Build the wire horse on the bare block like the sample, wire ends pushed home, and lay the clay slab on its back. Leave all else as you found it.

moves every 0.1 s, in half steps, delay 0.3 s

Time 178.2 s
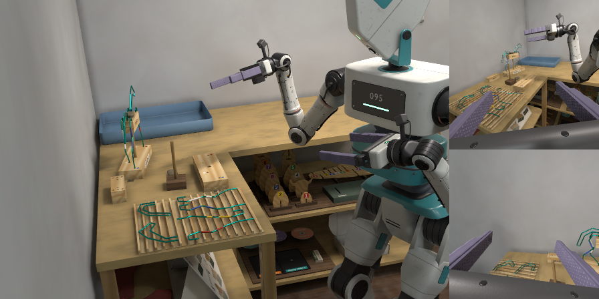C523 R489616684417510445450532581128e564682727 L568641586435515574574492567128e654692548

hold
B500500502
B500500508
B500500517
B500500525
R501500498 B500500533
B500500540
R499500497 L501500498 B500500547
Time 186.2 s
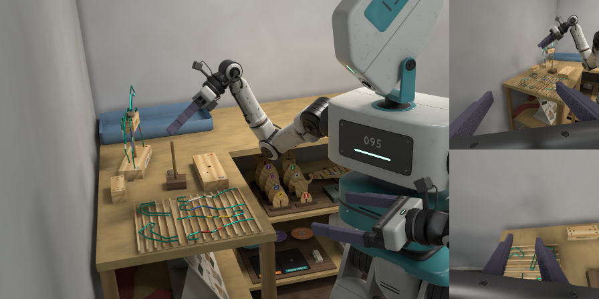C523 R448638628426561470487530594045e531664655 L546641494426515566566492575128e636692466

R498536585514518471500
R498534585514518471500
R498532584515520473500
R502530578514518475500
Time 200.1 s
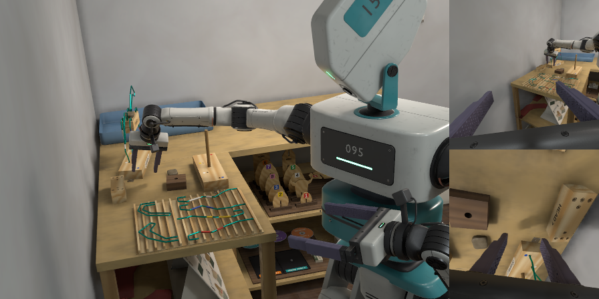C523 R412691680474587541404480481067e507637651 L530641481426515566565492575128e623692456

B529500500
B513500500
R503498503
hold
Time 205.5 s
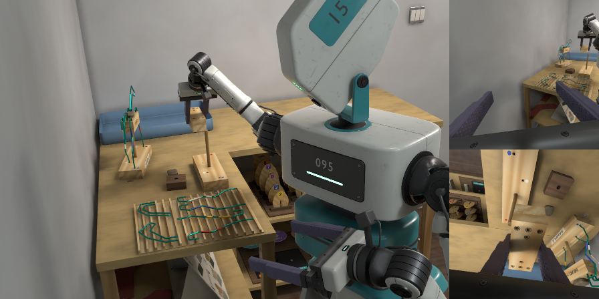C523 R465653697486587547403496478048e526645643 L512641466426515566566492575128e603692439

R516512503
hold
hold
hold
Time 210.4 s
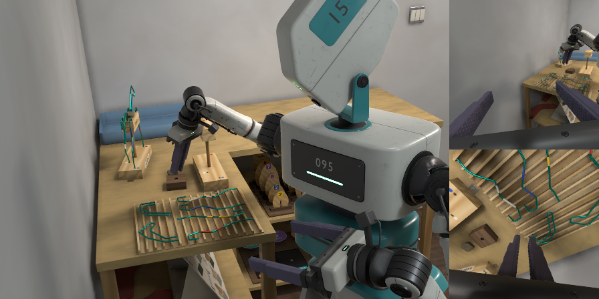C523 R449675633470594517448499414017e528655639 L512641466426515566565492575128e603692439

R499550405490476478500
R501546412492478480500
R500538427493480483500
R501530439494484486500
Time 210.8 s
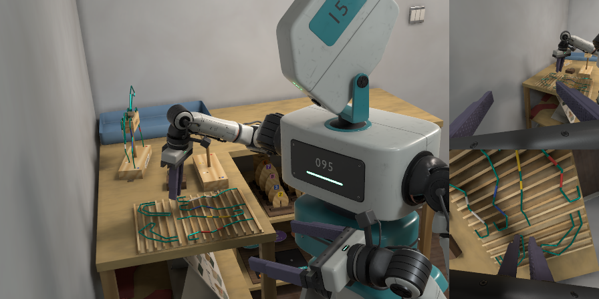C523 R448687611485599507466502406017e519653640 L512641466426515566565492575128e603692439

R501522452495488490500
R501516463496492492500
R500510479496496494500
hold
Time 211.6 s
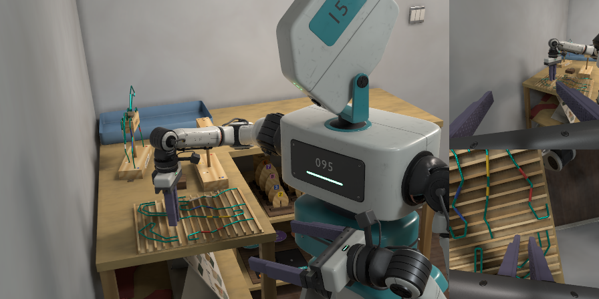C523 R449697592501600500482500402017e504648639 L512641466426515566565492575128e603692439

B468500500
B456500499
B450500499
B452500499
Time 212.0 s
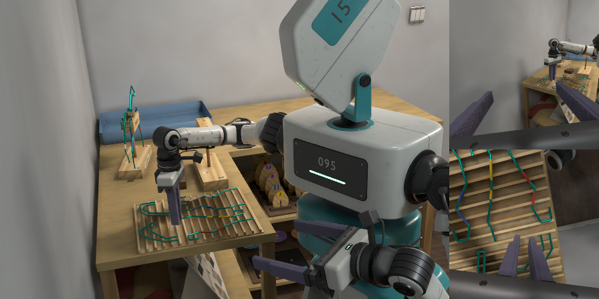C523 R452697595501600500482500402017e506648641 L516641469426515566566492575128e605692441

B461500500
B477500500
hold
hold
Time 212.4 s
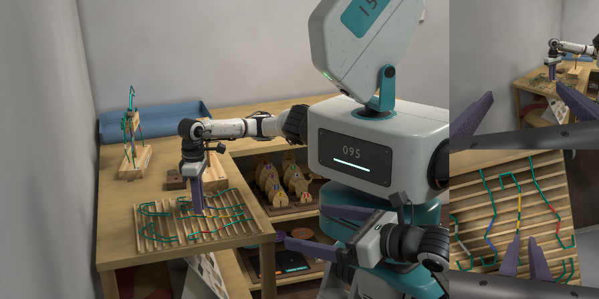C523 R469697608500600500482500402017e522648654 L532641483426515566566493575128e620692454

hold
hold
hold
hold
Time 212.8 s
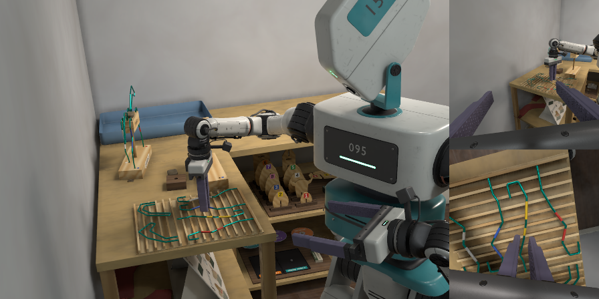C523 R471697610500600500482500402017e527648658 L534641485426515566566492575128e625692458

R502512501
R504524501500498500500
R504528501
R502528501
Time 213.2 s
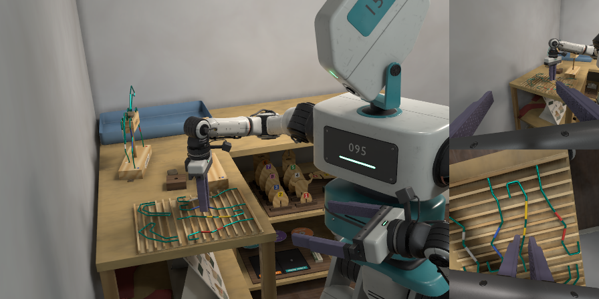C523 R471697610500600500482500402017e527648657 L535641485426515566566492575128e625692457

R500524500
R500518500
R501510498
hold
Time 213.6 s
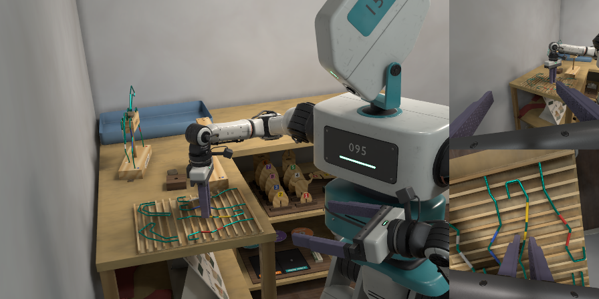C523 R472703611501600500482500402017e529649658 L535641485426515566566492575128e625692457

hold
R502504501500500500483
hold
hold
hold
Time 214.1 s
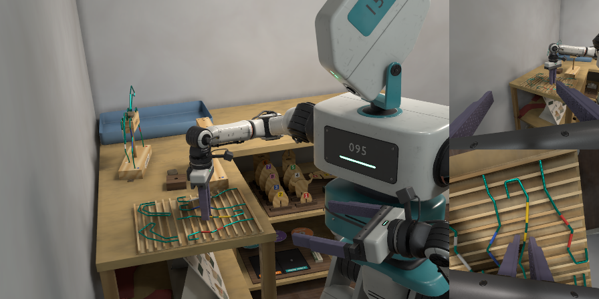C523 R472704611500600500482500402017e529649658 L535641485426515566566492575128e625692457

hold
hold
R500502500
R503490503498502499500
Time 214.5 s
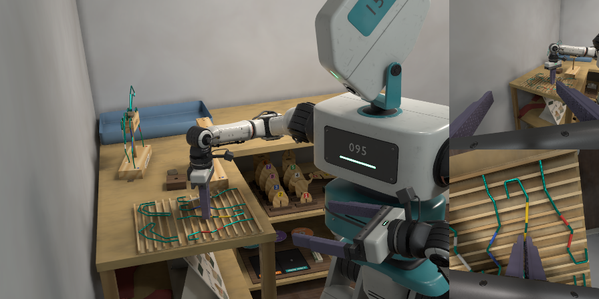C523 R472704611500600500482500402004e529649658 L535641485426515566566492575128e625692457

R506474506496506501500
R513464513489516501500
R520462521483524501500
R523464526479526500500
R522466530477526501500
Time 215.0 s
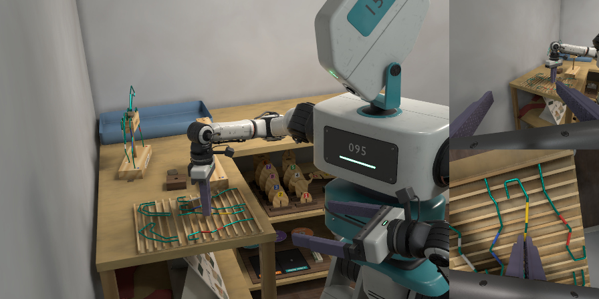C523 R473701611499600497479497402004e531650658 L535641485426515566566492575128e625692457

R519470531477528501500
R517474531477528499500
R516476530475528498500e544514493
R515478532475526500500e552498500
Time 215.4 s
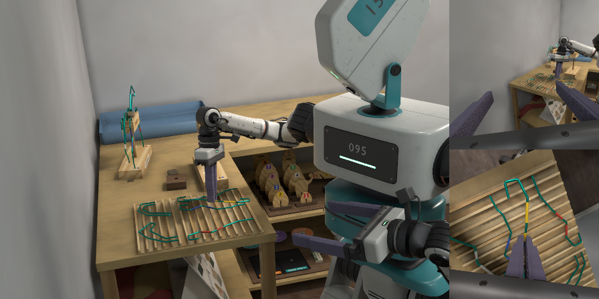C523 R478693618496598481460481410004e542657657 L535641485426515566566492575128e625692457

R516478535475526500500e547498498
R514480536475528500500e541510490
R514482536475528500500
R514482536477528501500
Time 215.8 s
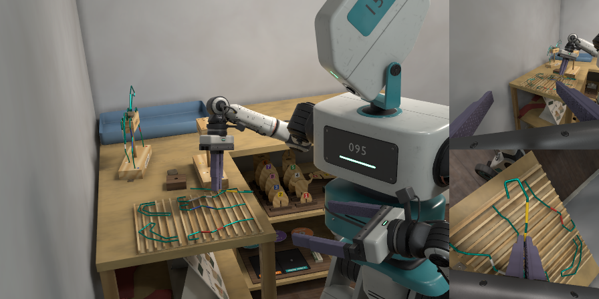C523 R481687625491593464443465426004e553660656 L535641485426515566566492575128e625692457

R514482536477528501500
R515484538477528501500
R514484540475528498500
R514484540475528498500e531496495
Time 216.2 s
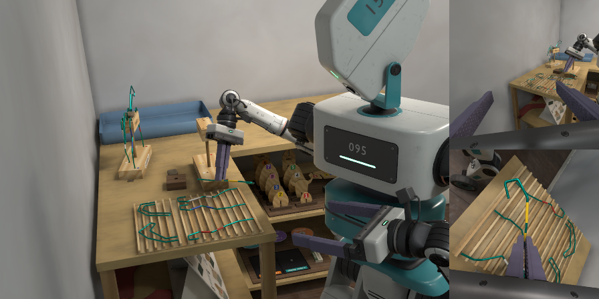C523 R484683633480584450429452448004e561662653 L535641485426515566566492575128e625692458

R514484540477528499500e540484498
R516484543477528499500e535490495
R515484545477528499500
R515486545477530499500
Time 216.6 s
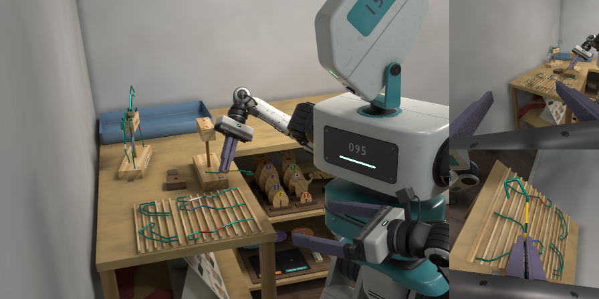C523 R487680642469574440420445474004e567664651 L535641485426515566566492575128e625692457

R515486545477530499500
R515484545477528499500
R514484547477528499500
R514486547477528499500
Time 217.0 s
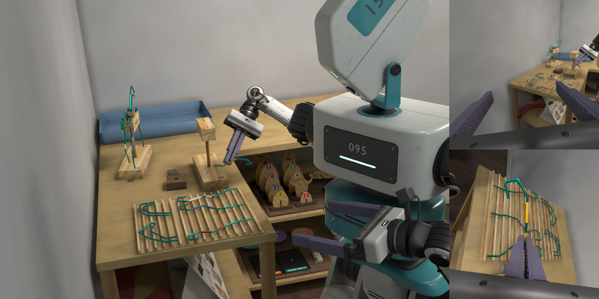C523 R491676651455563437417444502004e573663649 L535641485426515566566492575128e625692457

R514486549475530498500
R514486549475528498500
R513486550475528498500
R511488550475528498500
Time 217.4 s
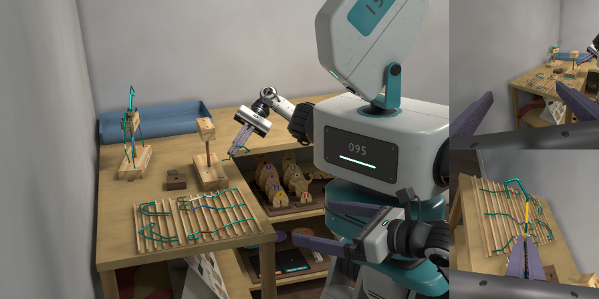C523 R494673662442552437421447530004e576663648 L535641485426515566566492575128e625692457

R509488549475528498500
R509488551475526498500
R506488552473526498500
R504490552473526498500
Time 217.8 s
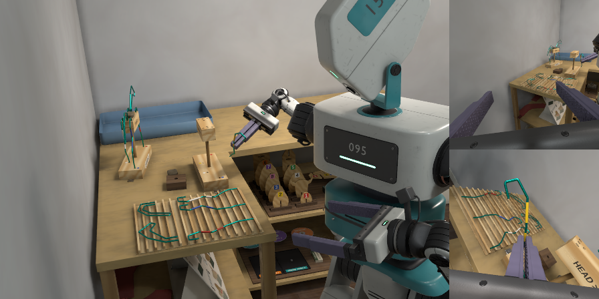C523 R497670673429541442429457556004e578662648 L535641485426515566566492575128e625692457

R502490551473526500500e488504505
R500490552473524500500e482506505
R496492551470524501500
R494494551470524501500
